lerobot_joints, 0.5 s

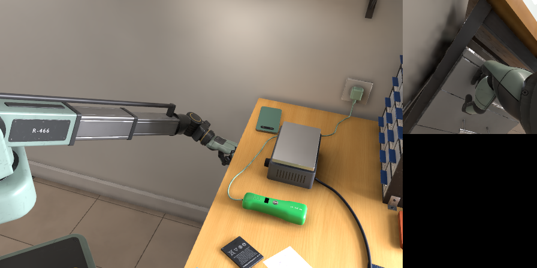R joints -18 66 190 186 -72 -65 107, 845 74 27, 27 -38 -88, 51 -72 47, 16, tips 17 24 107, 17 68 107, 6 43 74, -10 40 66. Torso joints 456. Camera 149 -921 1017, 39 72 -58, 89 -45 5
{"j1.pos": -18.2, "j2.pos": 65.6, "j3.pos": 190.4, "j4.pos": 186.1, "j5.pos": -72.1, "j6.pos": -65.2, "j7.pos": 106.8, "grip.pos": 17, "thumb_x.pos": 16.7, "thumb_y.pos": 24.2, "thumb_z.pos": 106.6, "index_x.pos": 17.2, "index_y.pos": 67.7, "index_z.pos": 107.1, "middle_x.pos": 6.2, "middle_y.pos": 43.5, "middle_z.pos": 74.3, "ring_x.pos": -10.1, "ring_y.pos": 40.1, "ring_z.pos": 66.2, "t1.pos": 455.8}

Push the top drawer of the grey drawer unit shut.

{"j1.pos": -20.7, "j2.pos": 65.9, "j3.pos": 181.5, "j4.pos": 177.2, "j5.pos": -70.6, "j6.pos": -67.2, "j7.pos": 106.9, "grip.pos": 30, "thumb_x.pos": 16.2, "thumb_y.pos": 16.4, "thumb_z.pos": 107.6, "index_x.pos": 15.6, "index_y.pos": 80.9, "index_z.pos": 108.7, "middle_x.pos": 6.2, "middle_y.pos": 43.5, "middle_z.pos": 74.5, "ring_x.pos": -10.1, "ring_y.pos": 40.1, "ring_z.pos": 66.3, "t1.pos": 455.9}
